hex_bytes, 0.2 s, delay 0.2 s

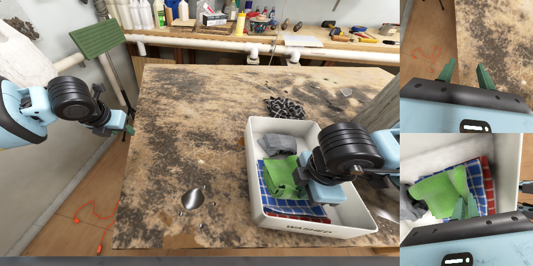R 280 413 163, 14 99 3, -12 5 -99, 8. L -263 374 356, 4 91 41, 100 0 -8, 50. Base. Head 0 47. Camera 485, 0 73 68, 100 0 0

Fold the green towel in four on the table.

81276E74C7BE7EF7FEF2D8008008008008008008C1800800800800800
